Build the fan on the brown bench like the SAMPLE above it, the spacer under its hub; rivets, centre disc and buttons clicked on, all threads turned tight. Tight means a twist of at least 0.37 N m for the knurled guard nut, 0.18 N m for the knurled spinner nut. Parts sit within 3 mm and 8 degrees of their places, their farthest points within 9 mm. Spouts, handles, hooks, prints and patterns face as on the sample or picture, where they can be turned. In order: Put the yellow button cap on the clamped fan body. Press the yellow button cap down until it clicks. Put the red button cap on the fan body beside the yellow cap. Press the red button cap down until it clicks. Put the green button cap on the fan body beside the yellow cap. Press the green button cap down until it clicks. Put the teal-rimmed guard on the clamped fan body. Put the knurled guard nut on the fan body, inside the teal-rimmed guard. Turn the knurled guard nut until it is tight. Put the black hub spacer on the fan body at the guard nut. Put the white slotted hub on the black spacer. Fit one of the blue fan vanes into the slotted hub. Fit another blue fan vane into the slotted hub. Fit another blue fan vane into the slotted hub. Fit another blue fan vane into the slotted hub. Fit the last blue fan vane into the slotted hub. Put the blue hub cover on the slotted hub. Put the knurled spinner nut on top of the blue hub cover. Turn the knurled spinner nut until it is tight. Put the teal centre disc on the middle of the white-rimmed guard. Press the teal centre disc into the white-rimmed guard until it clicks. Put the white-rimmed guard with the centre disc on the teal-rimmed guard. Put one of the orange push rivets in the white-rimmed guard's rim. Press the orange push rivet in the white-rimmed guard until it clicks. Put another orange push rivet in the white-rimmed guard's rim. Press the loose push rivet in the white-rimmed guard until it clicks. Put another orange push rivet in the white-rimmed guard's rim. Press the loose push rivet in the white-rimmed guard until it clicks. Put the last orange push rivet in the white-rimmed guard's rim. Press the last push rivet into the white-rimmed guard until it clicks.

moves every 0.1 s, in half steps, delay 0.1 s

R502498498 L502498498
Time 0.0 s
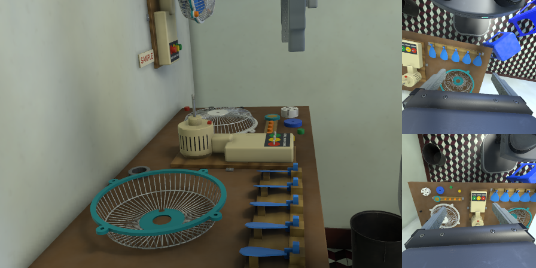C518 R562508507500600500488500401110e625460462 L529518402500600500488500401110e576460339

B500497500
B501490498
B503479496
L502500502 B504469495
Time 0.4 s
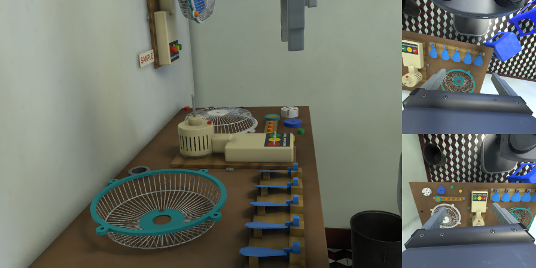C518 R563508511500600500488500401110e625460467 L529518406500600500488500401110e576460344

B504460494
B505452492
B506444491
B507439490
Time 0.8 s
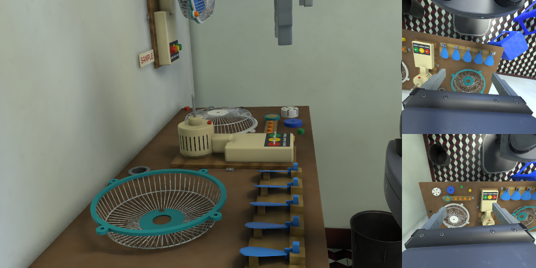C518 R566508534500600500485500401110e627460487 L529518429500600500486500401110e575460366

R502500500 B507435490
B507434489
B507433489
B507435489
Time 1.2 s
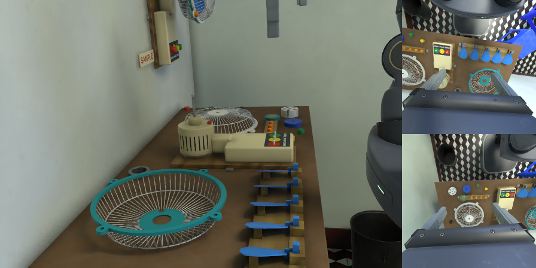C518 R570508561500600500483500402110e630460509 L531518457500600500483500402110e575460389

B506439490
B506443491
B505451492
B505457493
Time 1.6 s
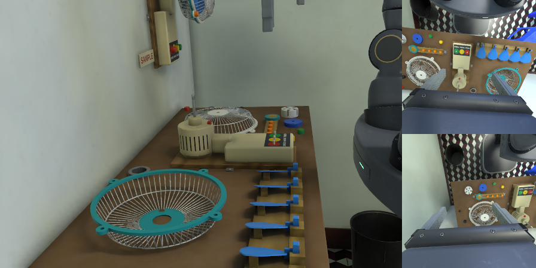C518 R576509589500600500480500402110e634460536 L534518487500600500480500402110e576460417

B504466494
B503476496
B502485498
hold
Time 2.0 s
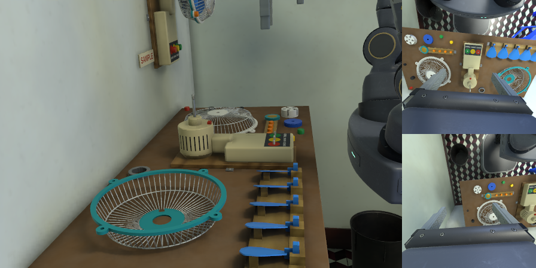C518 R579508604500600500478500402110e637460551 L535518502500600500478500402110e576460434

hold
R497512483500500500460 L488506488500500500460 B500500500
R493530472500498500460 L470514485
R487550455500498500460 L449524477
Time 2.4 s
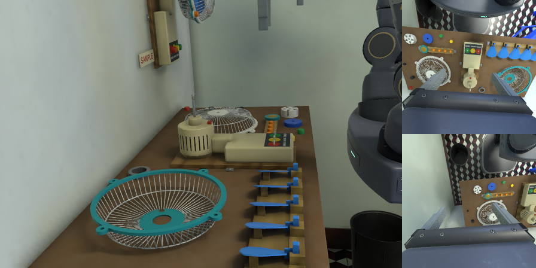C518 R578512601500600500479500402110e638460552 L532519501500600500478500402110e575460436

R482564436500498500500 L433532464
R480572426500496500460 L422538456
R478576425500496502460 L418540458
R478578425500496502464 L416540459
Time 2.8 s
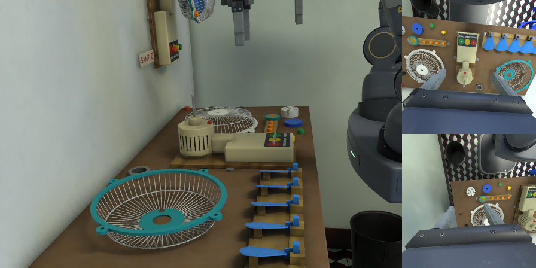C518 R573528587500600500481500402070e642461550 L515528493501600500478500402110e569463436

R478576425 L416540459
R479578423500498500500 L414540459
R478578425500496500500 L415538461
R480576428 L421538464502500502500
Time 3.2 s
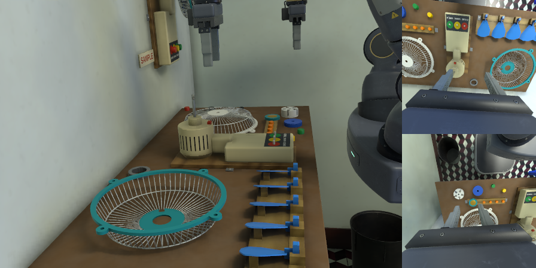C518 R569543572500600500483500401036e641461551 L498536485501600500478500402070e561467438

R480578426500498502500 L426536467
R478578427500498502500 L447526475
R478578427500496500500 L468516484
R478578427 L485508491
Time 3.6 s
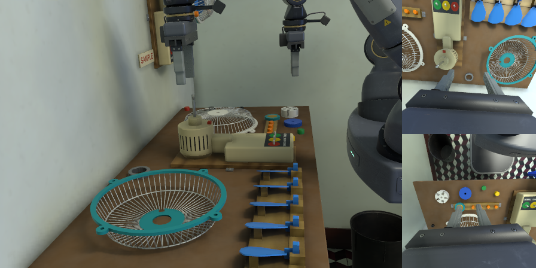C518 R563563554501600501486501401035e628462560 L483543479500600500478500402070e551473439

R480578428
R480578428500498502500
R478576429
R479576430498498502500
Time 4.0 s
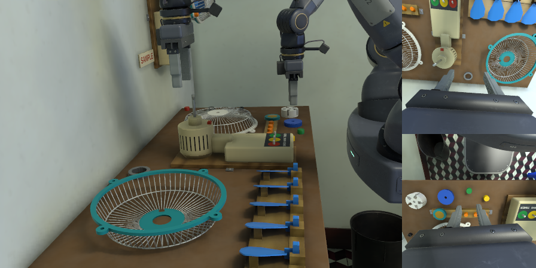C518 R559579540500600501487501401035e611465566 L483543478500600500478500402070e550474439

R480570436
R486554453500498500500
R493536470
R498516487
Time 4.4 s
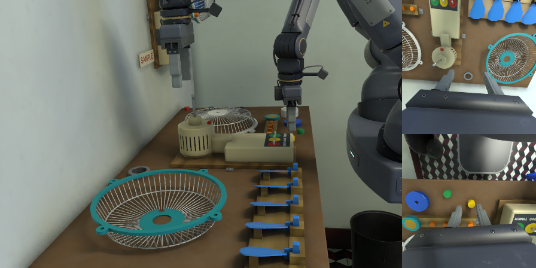C518 R555593528501600500489500401035e587472565 L483544478500600500478500402070e550474439

hold
hold
hold
hold
hold
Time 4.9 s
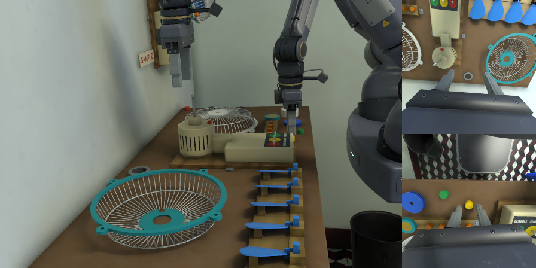C518 R555594527500600500488500401035e584473564 L483543478500600500478500402070e550474439

R502498498 L504498499
hold
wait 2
R502510500
R502520500e479514503
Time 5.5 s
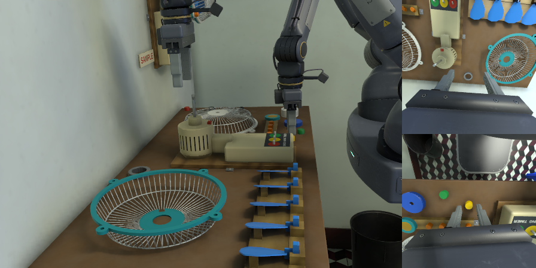C518 R555594527500600500488500401035e584473564 L483543478500600500478500402070e551473439

R502524498 L500498500
R502522498
R502512498
hold
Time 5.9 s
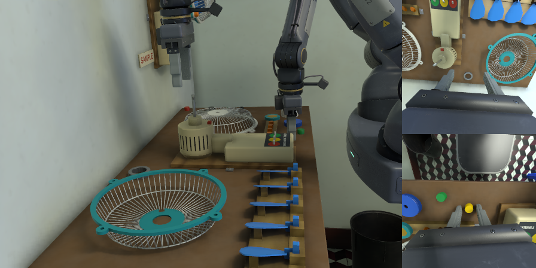C518 R555599527500600500489500401035e580476563 L483543478500600500478500402070e550474439

hold
R500498500500500502480
hold
hold
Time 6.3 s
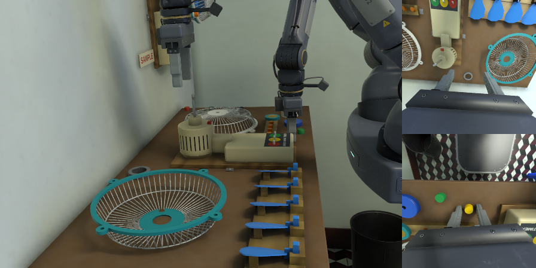C518 R555600527500600500488500401035e579476563 L483543478500600500478500402070e550474439

hold
hold
hold
hold
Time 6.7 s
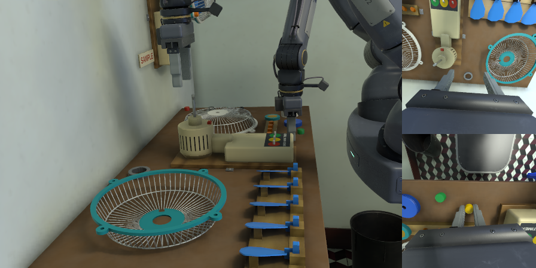C518 R555600527500600500488500401020e579476563 L483543478500600500478500402070e550474439

hold
R502500500500500500495
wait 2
R500484498
R499466496
R493454481
R486448463
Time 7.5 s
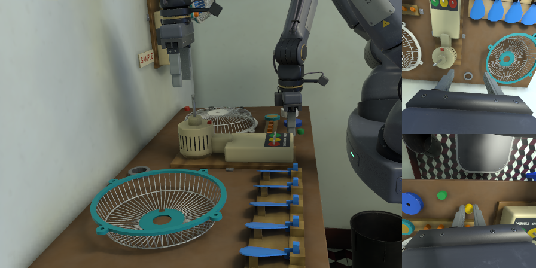C518 R554593525499600500488500401020e584473564 L483543478500600500478500402070e550474439

R475448445
R465450431
R460456424
R457462420
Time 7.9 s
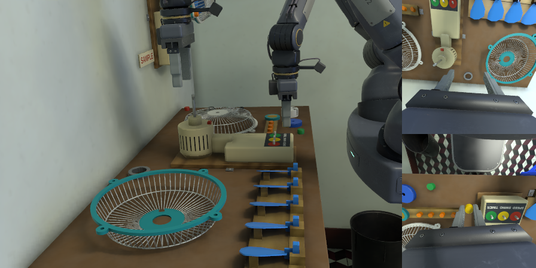C518 R547583511500600500488500401020e582472558 L483543478500600500478500402070e550474439

R458472422e455516466
R463482431
R472492449
R481498466
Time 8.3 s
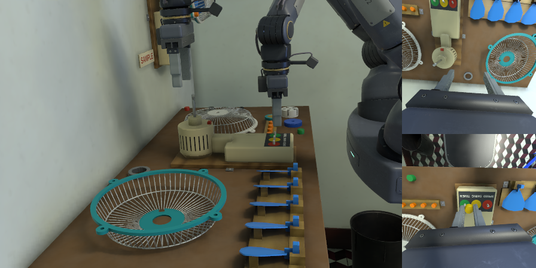C518 R538578497500600500488500401020e574475550 L483543478500600500478500402070e550473439

R491500484
hold
hold
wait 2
R504512499
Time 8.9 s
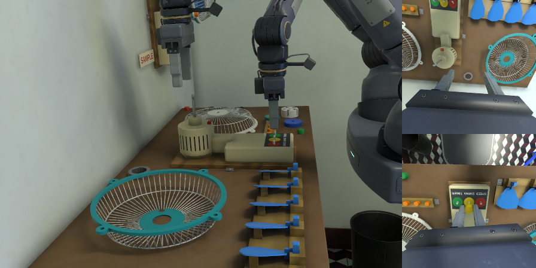C518 R537579495500600500488500401020e572476549 L483543478500600500478500402070e550473439

R504526499
R504526501
R502518500
R502512498
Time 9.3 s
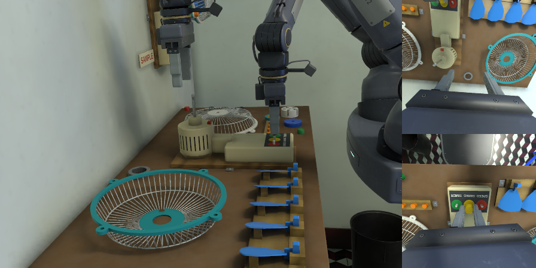C518 R537583495500600500488500401020e570477548 L483543478500600500478500402070e550473439

R502510498
R502506500
hold
hold
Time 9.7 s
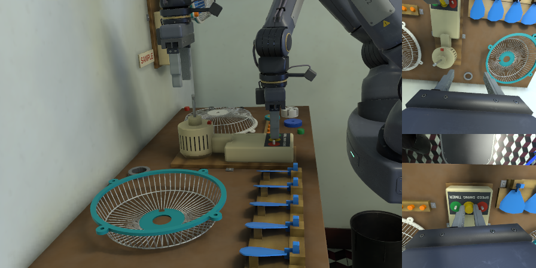C518 R537585494500600500488500401020e569478547 L483543478500600500478500402070e550473439

R502500500500500500510
R502500500500500500507
hold
R502498500
R502496500
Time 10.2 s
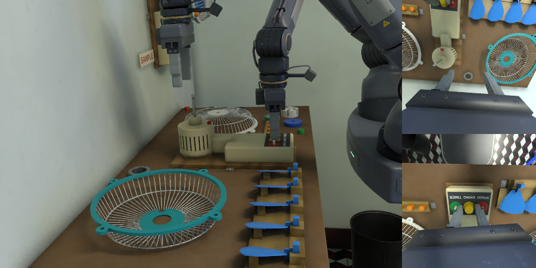C518 R537585494500600500488500401030e569478547 L483543478500600500478500402070e550473439

R502486500
R502478500
R502482500
hold
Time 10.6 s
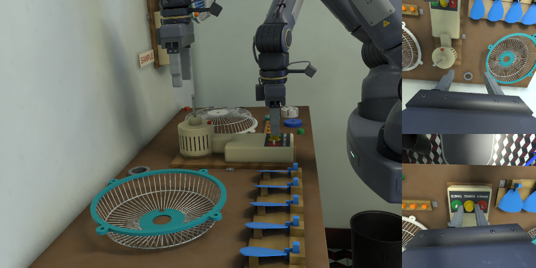C518 R537582495500600500488500401027e570477548 L483543478500600500478500402070e550473439

hold
R500498498500500500474
hold
hold
hold
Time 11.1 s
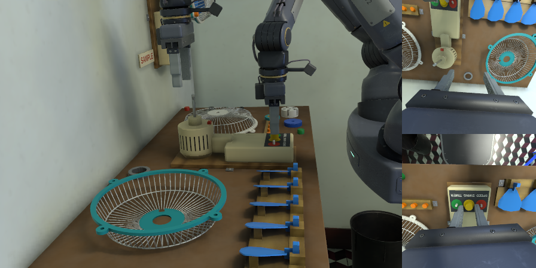C518 R537582494500600500488500401024e571477548 L483543478500600500478500402070e550473439

hold
hold
R502500500
R502504500
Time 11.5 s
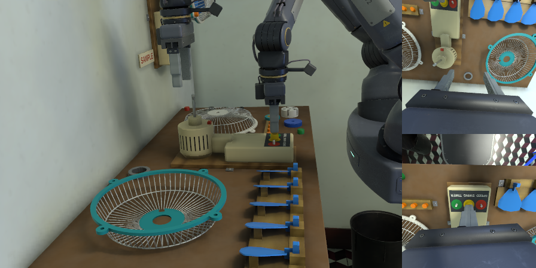C518 R537582494500600500488500401000e571477548 L483543478500600500478500402070e550473439

R502506500
hold
R502500500
hold
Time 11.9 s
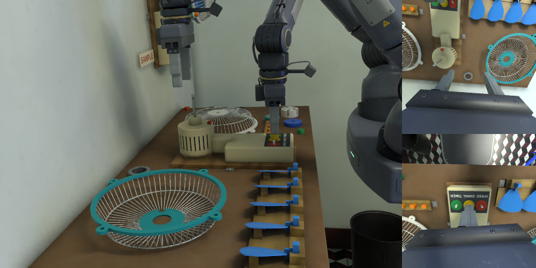C518 R537583494500600500488500401000e570477548 L483543478500600500478500402070e550473439

hold
R502508500
R504516501
R504520501
R504526501
R504530503
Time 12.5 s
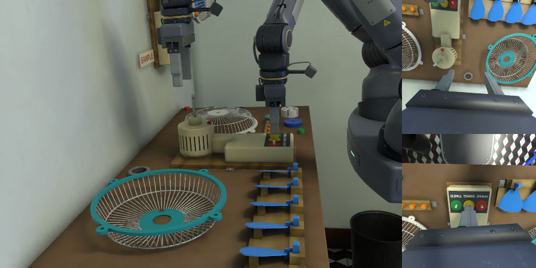C518 R537583494499600500489500401000e570477547 L483543478500600500478500402070e550473439

R506534501
R506536501
R506536503501500496500
R506528501
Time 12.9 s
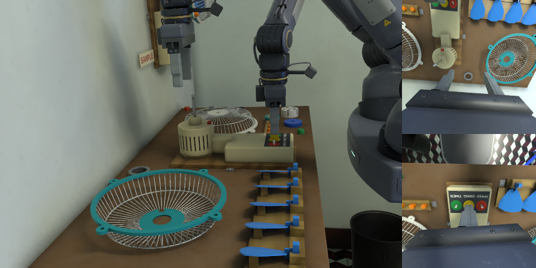C518 R537583494499600500489500401000e570477547 L483543478500600500478500402070e550474440

R504518501500500498500
R504508501500500500500
R504502501
R504500501
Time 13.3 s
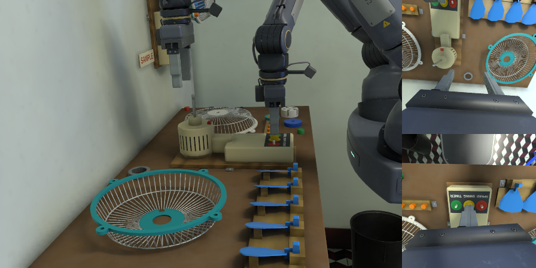C518 R537583494500600500489500401000e570477547 L483544478500600500478500402070e550474439

hold
hold
hold
R502482500
R499466506500500502534e516492515
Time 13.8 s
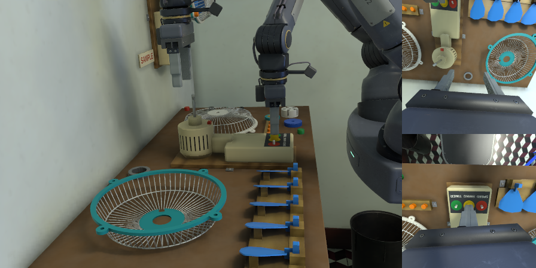C518 R537583494500600500489500401000e570477547 L483543478500600500478500402070e551473439

R491468527501502506500e522488524
R483482552505504509500e526488527
R472490579506504513500
R467494596507504517500
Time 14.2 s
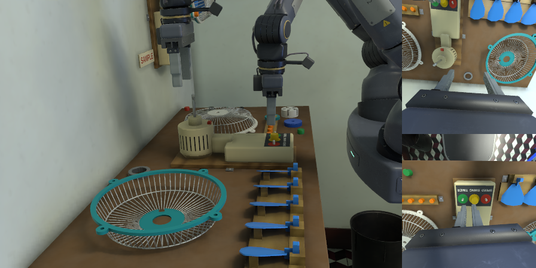C518 R535578501496600502487501401019e575474552 L483543478500600500478500402070e550473439

R466496606507504519500
R466498606507504517500
R464500603506506515500
R465502601504506515500
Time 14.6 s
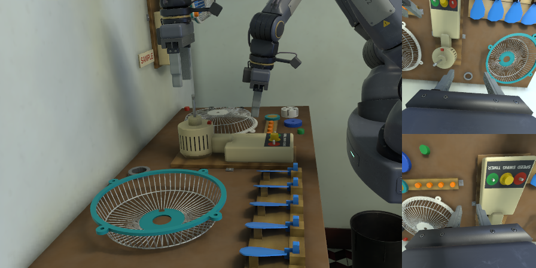C518 R527577523483598507484504401034e584471560 L483543478500600500478500402070e550473439

R464502605504506513500
R466504604504506511500
R465508601503504509500
R465508601501504506500e500520538
